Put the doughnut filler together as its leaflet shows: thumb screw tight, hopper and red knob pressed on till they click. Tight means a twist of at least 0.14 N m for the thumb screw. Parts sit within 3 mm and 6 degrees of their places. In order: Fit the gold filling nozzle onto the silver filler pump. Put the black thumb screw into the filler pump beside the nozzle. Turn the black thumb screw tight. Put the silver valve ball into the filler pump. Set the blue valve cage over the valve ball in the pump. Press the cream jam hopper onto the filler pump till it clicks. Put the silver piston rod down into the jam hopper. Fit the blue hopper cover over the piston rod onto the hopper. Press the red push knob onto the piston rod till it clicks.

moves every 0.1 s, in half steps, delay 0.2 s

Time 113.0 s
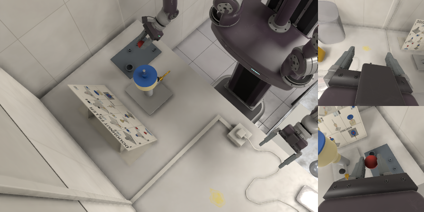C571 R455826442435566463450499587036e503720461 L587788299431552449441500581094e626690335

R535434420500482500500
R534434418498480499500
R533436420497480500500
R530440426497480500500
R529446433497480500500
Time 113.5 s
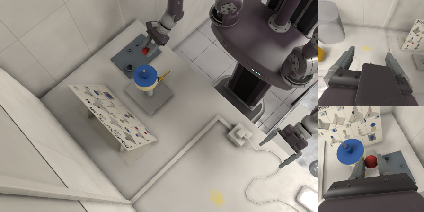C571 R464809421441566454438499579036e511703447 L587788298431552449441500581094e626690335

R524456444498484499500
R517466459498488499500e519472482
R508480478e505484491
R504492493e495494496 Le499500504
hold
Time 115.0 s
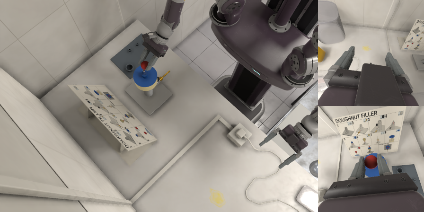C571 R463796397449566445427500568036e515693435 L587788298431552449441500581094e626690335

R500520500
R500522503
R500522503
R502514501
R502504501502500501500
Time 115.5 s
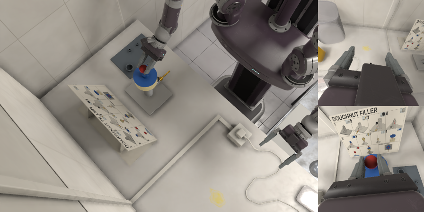C571 R462802396449566445427500568036e511698434 L587788298431552449441500581094e626690335

hold
hold
R500508500
R498512499
R500516500
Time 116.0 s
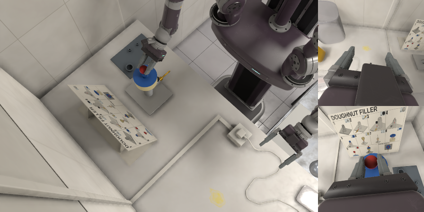C571 R462803396448566445427500568036e511699433 L587788298431552449441500581094e626690335

R498518499
R497518500
hold
hold
R500512500
R500504500
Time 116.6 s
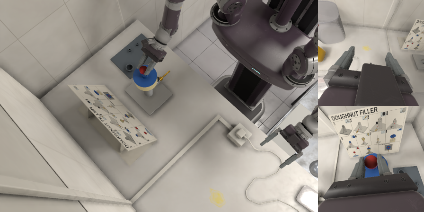C571 R462803395448565445427500568036e510700433 L588788299431552449441500581094e626690335

R498498499
R499494502
R500492503
hold
hold
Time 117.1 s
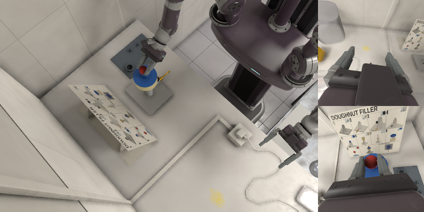C571 R461803395449566445427500568036e511699433 L587788298431552449441500581094e626690336

hold
R502502501
R502506501500500500520
hold
hold
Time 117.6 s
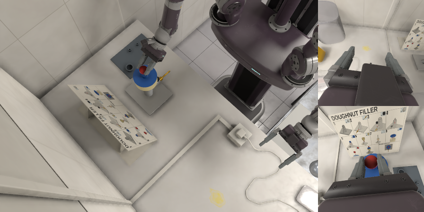C571 R462803395449566445427500568036e511699433 L587788298431552449441500581094e626690335

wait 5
R500500503
hold
hold
hold
R502480501500500500538
R505458507
R517444520
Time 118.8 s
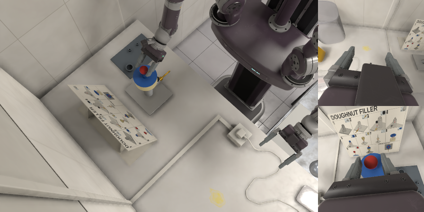C571 R462803396449566445427500568056e510699433 L587788298431552449441500581094e626690335

R532442533
R540442543
R543448545
R538460541
R528470532
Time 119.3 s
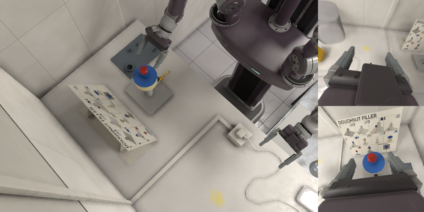C571 R468788403448566445427500569094e521687438 L587788298431552449441500581094e626690335

R515484516
hold
Re460490500
R499500502
hold
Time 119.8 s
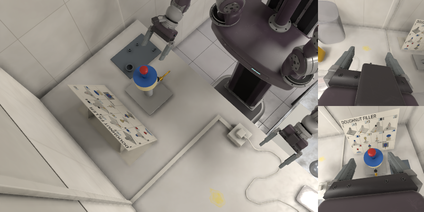C571 R474783408448566445427500568094e528681442 L587788298431552449441500581094e626690335

hold
hold
hold
hold
hold
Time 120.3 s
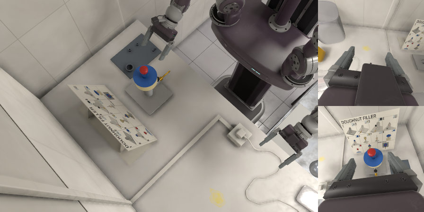C571 R474783408449566445427500568094e528681442 L587788298431552449441500581094e626690335

hold
hold
hold
hold
hold
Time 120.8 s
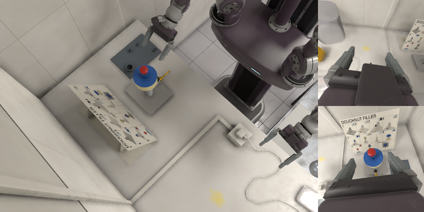C571 R473783408449566445427500568094e528681442 L587788298431552449441500581094e626690335

done
